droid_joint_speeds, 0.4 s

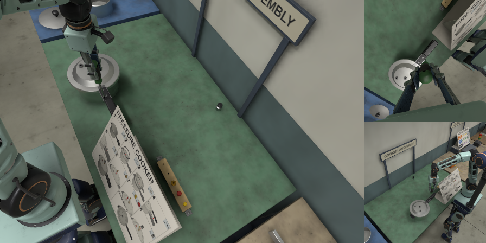R joints -36 8 13 108 -2 64 84, 307 306 1164, 0 0 -100, -57 -82 0, 30. Torso joints 443. Base. Camera 246 -271 1767, 32 39 -86, 86 -49 10

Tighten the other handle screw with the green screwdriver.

[-0.12, -0.01, -0.13, 0.01, 0.04, 0.00, 1.66, 0.85, 0.000, 0.000, 0.000, 0.000]
